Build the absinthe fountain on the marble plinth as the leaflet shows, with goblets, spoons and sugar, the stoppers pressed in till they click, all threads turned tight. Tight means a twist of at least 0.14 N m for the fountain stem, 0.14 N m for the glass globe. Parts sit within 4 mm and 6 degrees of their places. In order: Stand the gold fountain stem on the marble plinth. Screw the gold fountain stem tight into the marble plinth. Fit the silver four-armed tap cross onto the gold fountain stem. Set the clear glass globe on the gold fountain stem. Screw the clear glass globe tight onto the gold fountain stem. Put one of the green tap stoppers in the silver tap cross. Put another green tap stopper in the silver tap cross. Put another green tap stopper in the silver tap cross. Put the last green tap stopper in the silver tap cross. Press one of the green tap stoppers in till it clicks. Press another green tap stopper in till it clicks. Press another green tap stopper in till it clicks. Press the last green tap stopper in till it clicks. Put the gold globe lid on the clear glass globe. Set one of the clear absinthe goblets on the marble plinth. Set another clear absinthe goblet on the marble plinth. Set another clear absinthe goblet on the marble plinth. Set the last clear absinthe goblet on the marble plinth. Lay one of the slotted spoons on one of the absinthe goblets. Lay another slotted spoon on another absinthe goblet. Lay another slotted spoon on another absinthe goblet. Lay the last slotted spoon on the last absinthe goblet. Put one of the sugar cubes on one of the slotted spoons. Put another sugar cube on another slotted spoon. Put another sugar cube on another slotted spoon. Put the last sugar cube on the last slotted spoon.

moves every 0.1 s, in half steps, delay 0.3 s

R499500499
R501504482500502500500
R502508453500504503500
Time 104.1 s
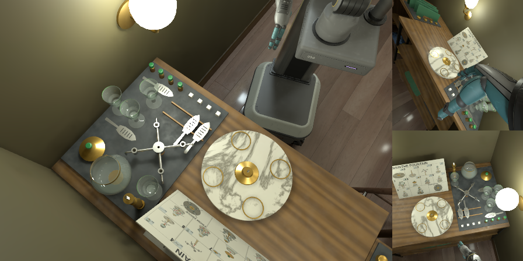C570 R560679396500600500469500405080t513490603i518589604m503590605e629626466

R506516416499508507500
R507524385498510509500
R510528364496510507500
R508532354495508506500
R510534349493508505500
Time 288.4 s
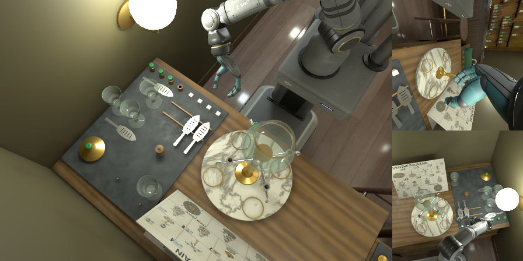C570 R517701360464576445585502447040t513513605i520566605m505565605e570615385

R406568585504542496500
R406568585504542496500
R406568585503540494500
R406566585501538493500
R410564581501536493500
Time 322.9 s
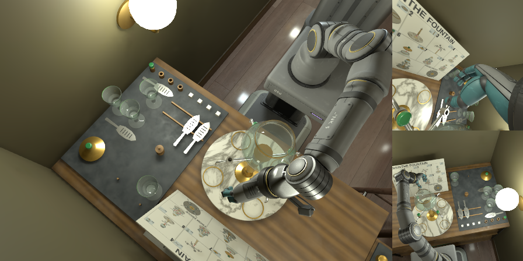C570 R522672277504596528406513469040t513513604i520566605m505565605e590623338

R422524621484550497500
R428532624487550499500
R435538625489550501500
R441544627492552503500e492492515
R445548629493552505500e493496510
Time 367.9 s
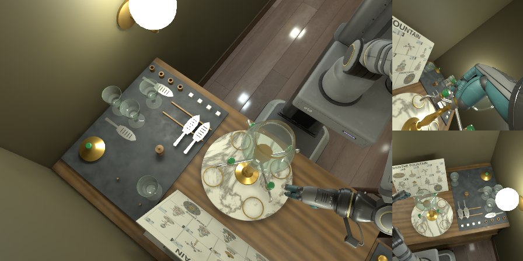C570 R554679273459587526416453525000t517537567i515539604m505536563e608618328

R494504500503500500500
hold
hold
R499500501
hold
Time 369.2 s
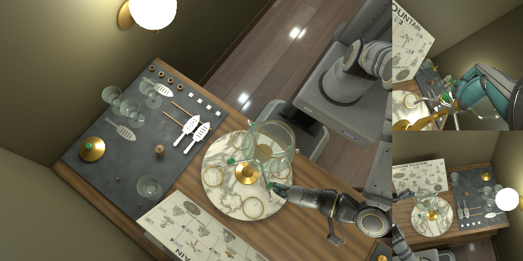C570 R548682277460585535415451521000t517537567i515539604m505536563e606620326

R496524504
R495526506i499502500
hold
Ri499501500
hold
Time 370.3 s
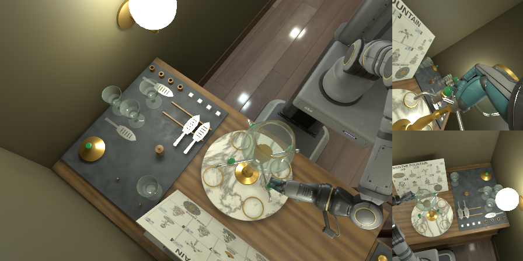C570 R548686279459585534416450521000t517537567i514541605m505536563e606620326

hold
hold
R495512506i500498499
R497494500503502494500
R501478484
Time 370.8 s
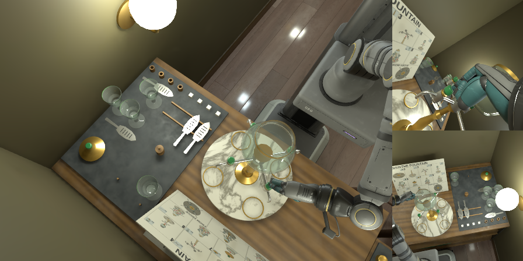C570 R548686279458584534416450521000t517537567i514543605m505536563e606620326

R505464467i500498499
R511462456
R509470457
R506484470
Ri499504501
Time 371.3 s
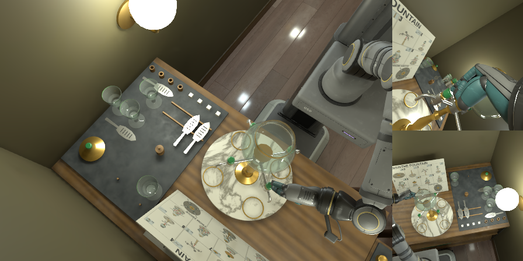C570 R548683276460585535415451522000t517537567i515538604m505536563e606621326

hold
R499498499
Ri500501501
hold
Rt500501502i499505501
Rt498496518i498523504m500503510
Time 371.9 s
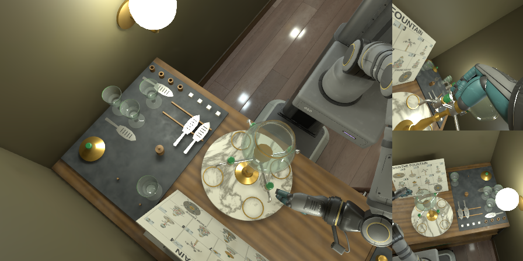C570 R550680271460585535415452522000t517537568i515539604m505536563e606623323

Rt497478533i499547499m499523529
Rt497453530i502558488m498555532
Rt495438506i502547482m499567517
Rt496453493i504527485m500549501
Rt499473486i503512491m501526493
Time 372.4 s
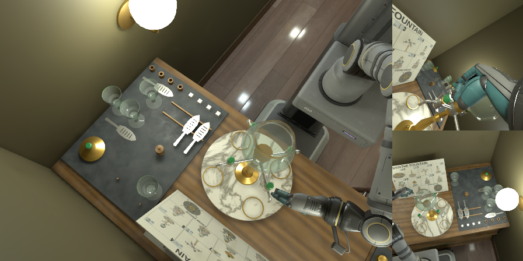C570 R550680271460585535415452522000t517536578i513553607m505538569e606623323

Rt501489491i503504497m500510495
Ri501502499m500505497
R501488501499496499500t501503502i500498502m500499501
R509466502497486497500m500498501
R517432508493476493500t500501502i500498502m500499502
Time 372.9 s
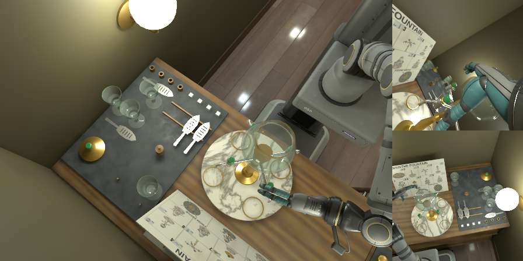C570 R550680271460585535415452522080t512470591i517609590m504608592e606623323

R526400516489470488500t500501501m500501500
R524378527486468479500t500504502i500496502m500498501
R515370543486472471500t500501501i500499501m500499501
R496376564483480463500t500502501i500496502m500498501
R477388582482490457500t500498500i500500501m500499502
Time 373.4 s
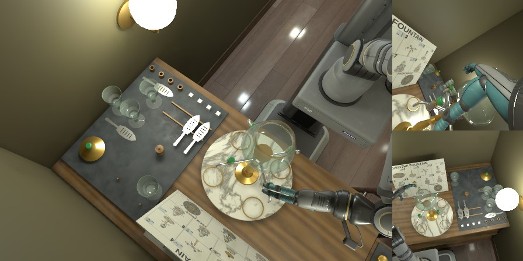C570 R552672272460587528412455514080t513472592i518608592m503609593e608616330

R461408597481498456500t500501500i500498501m500499500
R450428606478504459500t500506503i500496502m500497501
R451448601478506464500t500499500i501500500m500499501
R460466588480508471500t500498499i500502499m500500501
R473482562485508481500
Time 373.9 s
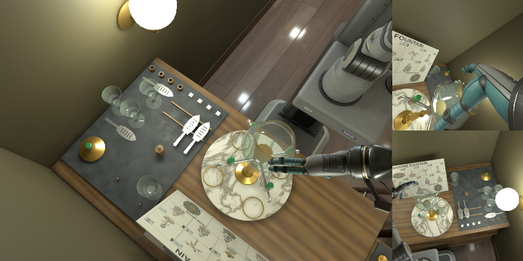C570 R552649284480597513402479507080t513474594i517605594m503607594e613606353

R485492535
hold
hold
hold
hold
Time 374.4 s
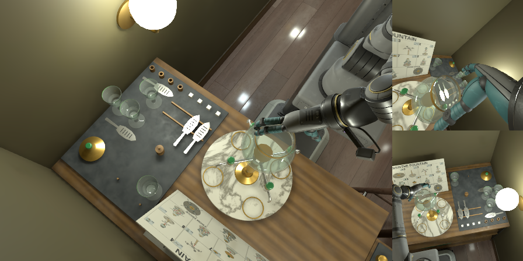C570 R546642300499600501401499512080t513474593i518605594m503606595e617604363

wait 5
R496514502t500504503i500495504m500495504
R492530503
R487542505i500495504m500494504
R486548504t500502502i500495503m500495503
R486548504t500502501
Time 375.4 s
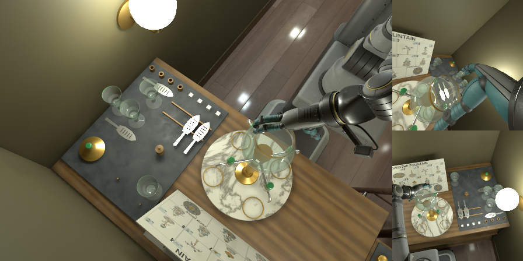C570 R545642300499600500401499513080t513474594i517604594m503605596e617604363

R487542502t500502501
R490530502t500503502
Rt500501500i500498501m500499500
Rt500499500i501500500m500501500
Rt500504502i500498502m500498502
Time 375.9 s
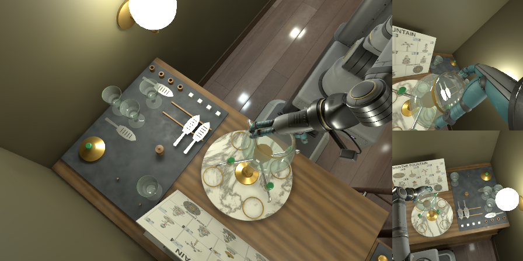C570 R543651301499600500401499513080t513479597i517597599m503598601e617604363

Rt500510505i500493504m500492504
Rt500511505i500488505m500487504
Rt500509504i500486504m500487502
Rt500499500i500490502m500489501
Rt500502500i500502499m500499500
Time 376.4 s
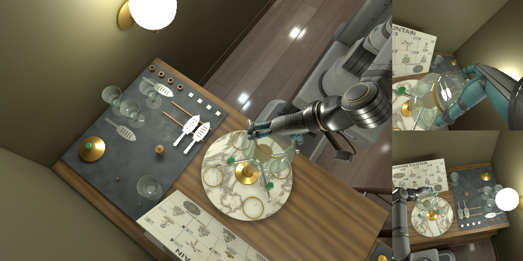C570 R543653301499600500401499513080t513484600i518595601m504595603e616604363

Rt500509502i500501500m500499501
Rt500515504i500498501m500498501
Rt500512503i499495502m500496501
R497500500499502499500i499494502m500494501
R497500500499506499500t501510502i499493502m500493501
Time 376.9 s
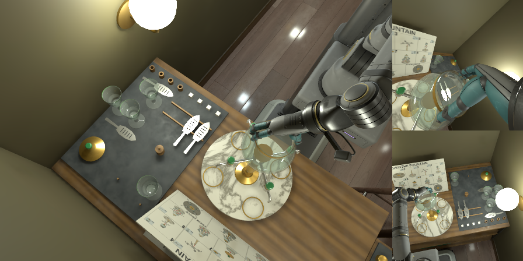C570 R542653301500600500401500513080t513487602i518588604m503588605e616604363

R497500500500508500500
R497500500501512499500
R497502500501516499500
R497502500500520500500
R499500501500526500500
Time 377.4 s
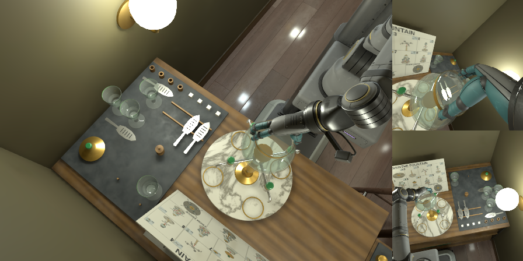C570 R543653301500600500401500515080t512489602i518589604m503588605e616604362

R499500501500532500500t504509502
R496502502500540500500
R497502503500548500500
R497502503499552499500
R497500503499554499500t506509502i496494501
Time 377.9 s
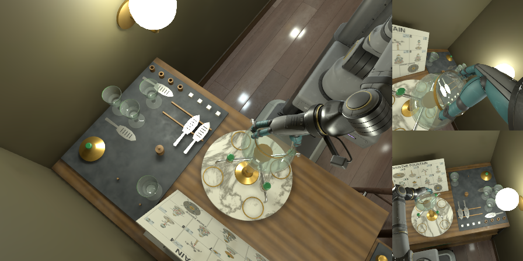C570 R543653301500600500403500526080t511489602i519589604m504588605e614605360

R499500501500542500500
Rt510509503i497494502
hold
Rt512510503
hold
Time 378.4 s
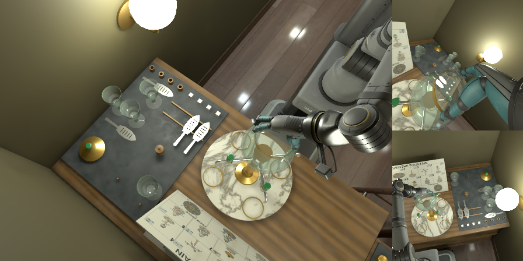C570 R542653301500600500416500554080t509490602i518588604m504588605e610606354

Rm499495500
Rt505505502i499497501m499498500
R497502500500504497500t499500500i500499500m500499500
Rt499499499i500500499m500501500
Rt500499499i500501499m501502500
R499500499500502500500t501498499i500503499m500502500
Rt499497498i500504498m500503499
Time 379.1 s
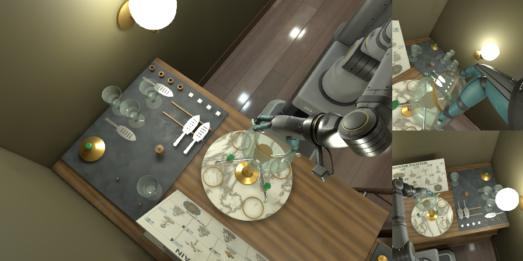C570 R542653301500600500420500560080t510488602i518589604m503588605e609606353

Rt499495497i500506497m500508496
Rt500497498m500507496
hold
Rt502500500i499502499
hold
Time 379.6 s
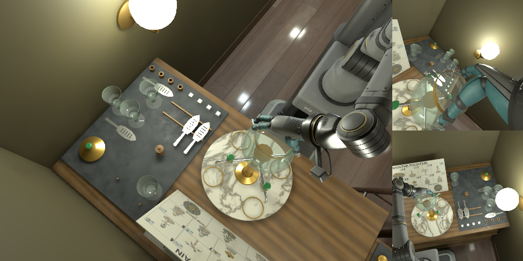C570 R542653301500600500421500561080t509484600i518593602m504592604e609607352

Rt501499500
R499498501
R499484501t502499500
R499468501
R497458500
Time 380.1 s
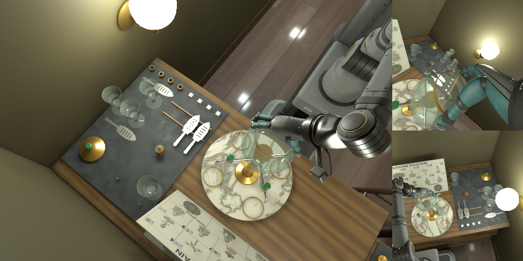C570 R542653301500600500421500561080t511482599i518597600m504597601e609607352

R499460499
R500472500
R500484500
hold
hold
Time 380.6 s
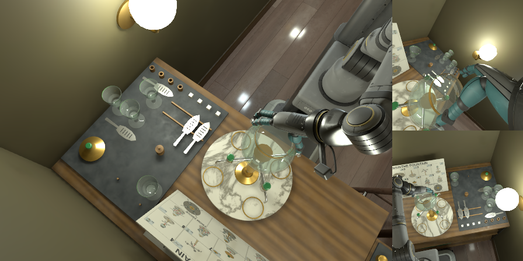C570 R542647301500600500421500561080t512481599i517597600m504597601e609607352

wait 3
Rt500502501i501498501m500499500
Rt500505503i502495503m501497502
Rt500507504i502493504m501494504
Rt500506503m502494503
Ri501496502m501495502
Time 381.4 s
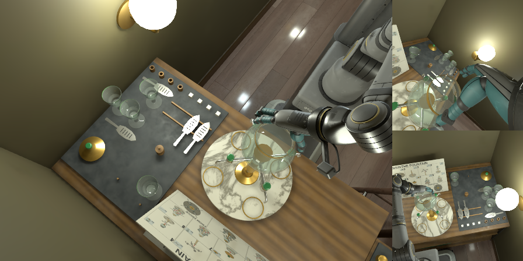C570 R543645301500600500421500561080t512482599i518597600m504597601e609607352

hold
hold
hold
B500498500
B500490500
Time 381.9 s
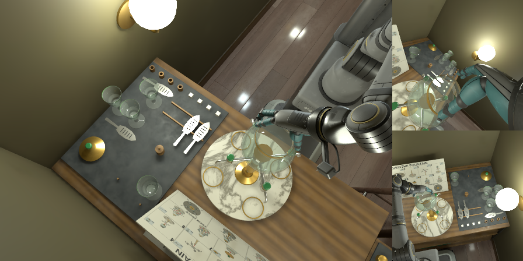C570 R543645301500600500421500561080t512489603i520589604m505590605e609607352

B500479500
B500469499
B500459499
B500451499
B501444499
